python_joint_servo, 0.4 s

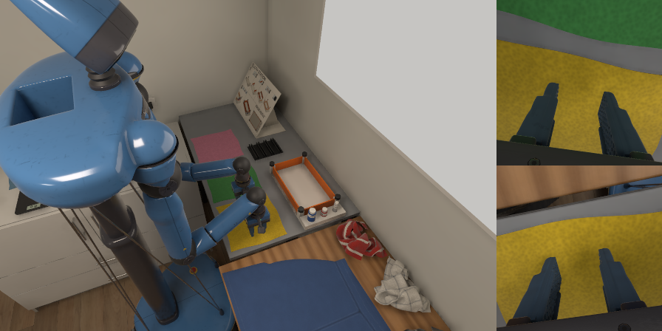R joints -11 -7 114 0 -107 -75, 381 -160 41, 0 0 -100, -100 8 0, 42. L joints -32 4 102 0 -106 -63, 399 14 41, 0 0 -100, 100 -8 0, 44. Torso joints 782. Base. Camera 80 -816 1133, 28 66 -70, 91 -42 -4
right.servo_j([-0.184, -0.127, 1.995, -0.002, -1.866, -1.304])
right.gripper.move(0.042)
left.servo_j([-0.561, 0.068, 1.782, 0.005, -1.850, -1.093])
left.gripper.move(0.044)
torso.move(0.782)
base.move(0.000, 0.000, 0.000)

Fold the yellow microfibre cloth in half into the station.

right.servo_j([-0.185, -0.138, 1.932, -0.002, -1.792, -1.303])
left.servo_j([-0.562, 0.057, 1.724, 0.005, -1.782, -1.092])
